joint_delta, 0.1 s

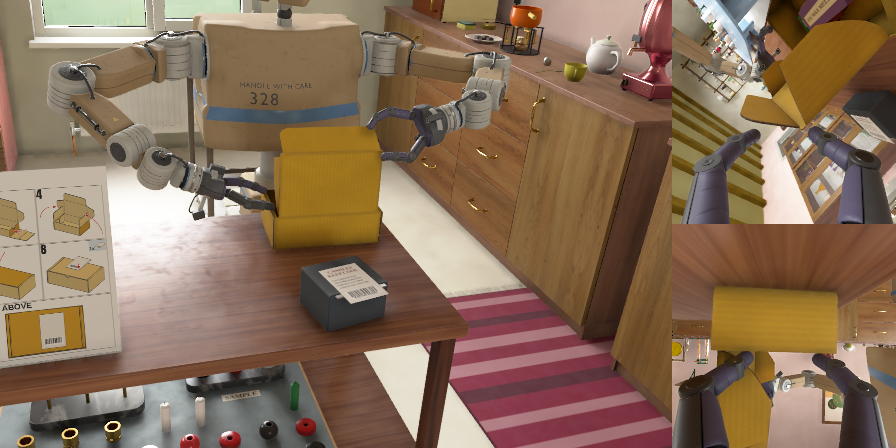R joints 89 56 -109 99 -10 40 -26, 416 -132 885, 2 94 -34, -100 2 0, 68, tips 0 -44 145, 0 41 147. L joints 95 48 -91 90 -15 40 36, 499 92 1035, 12 -97 -21, 68 23 -70, 55, tips 0 36 146, 0 -35 147. Torso joints 389. Base. Camera 1731 -436 1497, -84 30 -44, 31 95 6

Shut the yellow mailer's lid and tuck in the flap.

R484494498497508487491501t500500500i500502499 L493471507505501467508501t500500500i500500500 B500500500
